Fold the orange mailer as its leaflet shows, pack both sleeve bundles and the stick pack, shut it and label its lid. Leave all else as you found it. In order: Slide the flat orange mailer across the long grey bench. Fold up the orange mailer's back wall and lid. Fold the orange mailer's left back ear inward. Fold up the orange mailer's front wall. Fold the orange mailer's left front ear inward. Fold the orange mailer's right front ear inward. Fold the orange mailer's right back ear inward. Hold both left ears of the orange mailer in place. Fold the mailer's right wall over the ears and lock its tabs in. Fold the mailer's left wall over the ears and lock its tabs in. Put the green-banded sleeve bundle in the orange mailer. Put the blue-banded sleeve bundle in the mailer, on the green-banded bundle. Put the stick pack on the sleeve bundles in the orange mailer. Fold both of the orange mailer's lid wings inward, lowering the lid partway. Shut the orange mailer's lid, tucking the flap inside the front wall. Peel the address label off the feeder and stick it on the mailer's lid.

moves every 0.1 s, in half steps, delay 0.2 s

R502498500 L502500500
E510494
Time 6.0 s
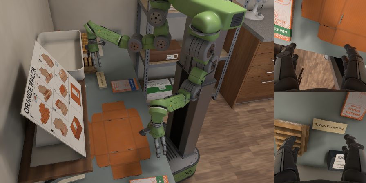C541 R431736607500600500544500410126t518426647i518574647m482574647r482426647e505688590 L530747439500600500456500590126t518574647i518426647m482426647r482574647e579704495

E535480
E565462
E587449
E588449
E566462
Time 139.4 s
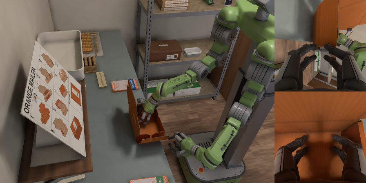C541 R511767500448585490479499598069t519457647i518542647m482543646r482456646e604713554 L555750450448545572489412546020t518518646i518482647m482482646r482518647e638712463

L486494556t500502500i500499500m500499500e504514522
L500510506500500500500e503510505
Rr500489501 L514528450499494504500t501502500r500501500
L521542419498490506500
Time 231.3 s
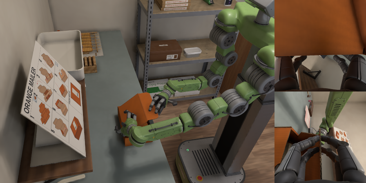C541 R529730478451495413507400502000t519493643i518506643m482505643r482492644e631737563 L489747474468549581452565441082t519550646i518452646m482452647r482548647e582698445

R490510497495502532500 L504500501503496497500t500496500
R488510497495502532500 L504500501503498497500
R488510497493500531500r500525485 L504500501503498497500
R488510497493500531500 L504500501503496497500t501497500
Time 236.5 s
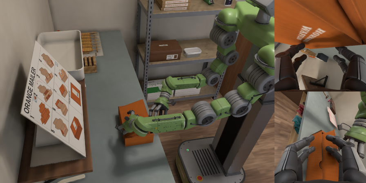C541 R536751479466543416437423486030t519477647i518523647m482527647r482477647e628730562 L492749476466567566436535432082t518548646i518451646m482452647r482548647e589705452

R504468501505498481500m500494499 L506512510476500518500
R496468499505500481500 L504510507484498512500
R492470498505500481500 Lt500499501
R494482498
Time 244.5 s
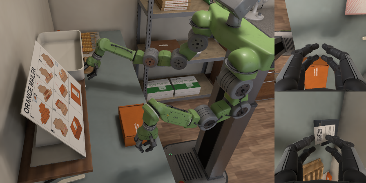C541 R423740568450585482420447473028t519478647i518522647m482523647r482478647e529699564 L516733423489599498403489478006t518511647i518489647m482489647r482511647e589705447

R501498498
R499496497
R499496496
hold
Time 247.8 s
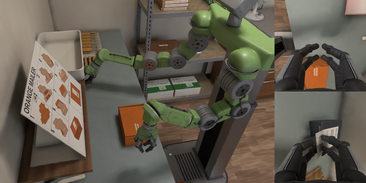C541 R415753565437575479429434476000t519495646i518510645m482509646r482494646e532708564 L516734423490599498403489478006t518511647i518489647m482489647r482511647e588705447

R518476503489500536500t500503499i500495498m500491496r500509496
R520474504489500536500t500504498i500493497m500490495r500510495
R523470507489500536500i500492497m500489495r500511495
R527466508489500536500
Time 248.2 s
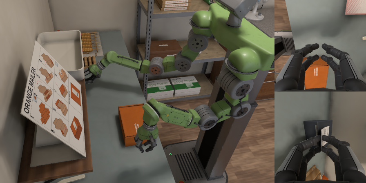C541 R418748566421555474447417483000t519497645i518510645m482508646r482495645e543718564 L516733423489599498403489478006t518511647i518489647m482489647r482511647e588705447

R532462510491500529500
R536458511494500519500i500493497
R536456511496500511500
R538460512498500508500
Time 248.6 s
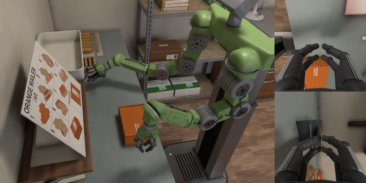C541 R423741568411536471466407489000t519497645i518509645m482508646r482496645e553724564 L516734423490599498403489478006t518511647i518489647m482489647r482511647e588705447

R538460512
R536464511
R523476507
R510490501
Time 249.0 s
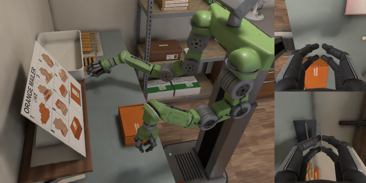C541 R430733571410531471470405490000t519497645i518509645m482508646r482496645e559726563 L516734423489599498403489478006t518511647i518489647m482489647r482511647e588705446

Ri500493496
Rr500511494
R502498501 B499500500
B491499499
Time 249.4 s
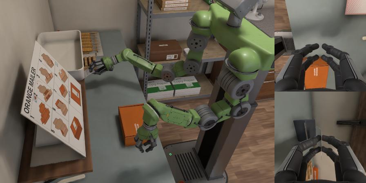C541 R432731571410531470470405490000t519497645i518509645m482508646r482496645e560726563 L516734423489599498403489478006t518511647i518489647m482489647r482511647e588705446

R504496499499500502500 B476498498
Rt500503499 B460497497
R513490504 B449497496
B444497495
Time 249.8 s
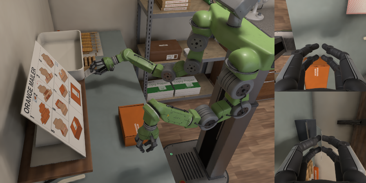C541 R436732573410532471470405490000t519497645i518510644m482508646r482496645e569726566 L520735424490600498403490479006t518511647i518489647m482489647r482511647e596705449

B448497495
B458497496
B475498498
hold
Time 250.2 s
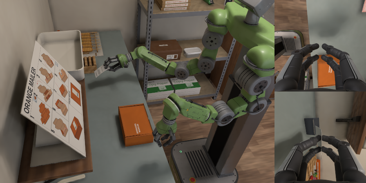C541 R461729583409530472472405491000t519497645i518509644m482508646r482496645e589726573 L543732433489599498403488480006t518511647i518489647m482489647r482511647e615705455

hold
hold
hold
hold
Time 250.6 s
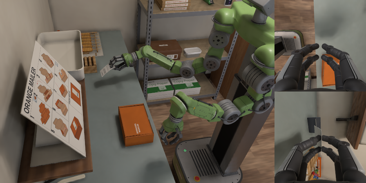C541 R463731583409531472471405491000t519497645i518509644m482508646r482496645e591726573 L544734434490599498403489480006t518511647i518489647m482489647r482511647e617705456

hold
hold
hold
hold
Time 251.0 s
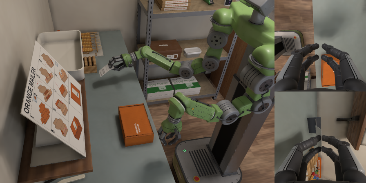C541 R464730584409530472471405491000t519497645i518509644m482508646r482496645e591726573 L545733434489599498403489480006t518511647i518489647m482489647r482511647e617705456

Rr500511494
R505498497 L502498501
R534496477500502500500i500492497 L490498507500500500500
R567496449501506498500 L471498514501500498500
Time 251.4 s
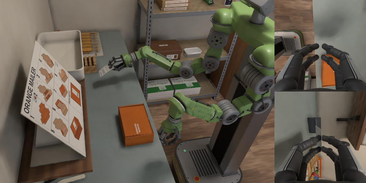C541 R463731583409531472471405491000t519497645i518509644m482508646r482496645e591726573 L544734433490599498403489480006t518511647i518489647m482489647r482511647e617705456

R587498425501508496500 L458498517
R589498418501508496500 L455498518501500496500
R586498415501508498500 L455500520
R580498413501506498500m500490496e558504480 L455500520501500498500e462478501
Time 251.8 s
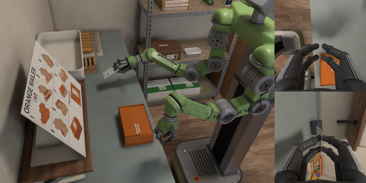C541 R476731573409533476468406492000t519497645i518509645m482508646r482496645e608730565 L538734436491600498402491480006t518511647i518489647m482489647r482511647e610703456

R571500406501504498500e544506486 L455498520501500498500e464472502
R566502403500504500500 L456498521e462472503
R562502397e545498497 L454498522501500498500e462474503
R556502396 L456498521
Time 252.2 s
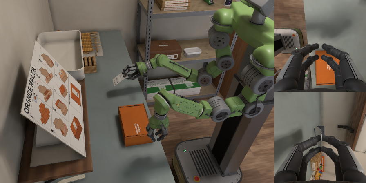C541 R491731555409535480466406492000t519497645i518509645m482508646r482496645e624732561 L529734440494600499402494480006t518511647i518489647m482489647r482511647e602698456

R550506394 L456500521501500498500
R549508391499498502500 L454498522501500498500
R544510392 L455498520501500498500
R540512391499500502500i500492496 L455498520501500498500
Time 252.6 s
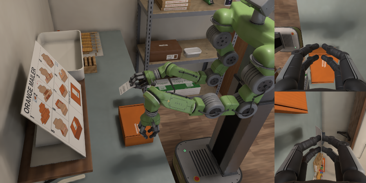C541 R502732534408534481466406493000t519497645i518509645m482508646r482496645e632732564 L519734445497600499402497480006t518511647i518489647m482489647r482511647e593693457

R534512391499500504500 L456498521
R531514388 L455498520501500498500
R527516387497498503500r500512494 L456500521
R522514390e459496469 L456498521501498498500e476492503
